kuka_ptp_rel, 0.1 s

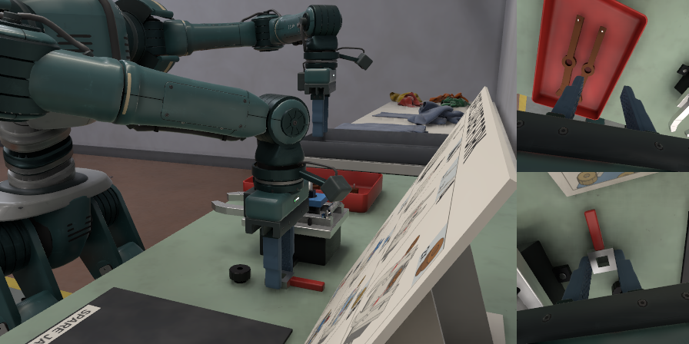R joints 80 28 -97 81 -97 77 -125, 515 -129 11, 0 0 -100, -1 -100 0, 31. L joints 95 52 -93 103 -86 91 -121, 460 242 152, 0 0 -100, 14 -99 0, 51. Torso joints 426. Base. Camera 727 -672 294, -40 89 -24, 91 40 -2

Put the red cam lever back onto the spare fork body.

R: PTP_REL {A1 1.11, A2 0.42, A3 0.51, A4 0.94, A5 0.69, A6 1.17, A7 0.28}
R: GRIP(21.1)
L: PTP_REL {A1 0.01, A2 0.05, A3 0.01, A4 0.07, A5 0.00, A6 0.00, A7 0.03}
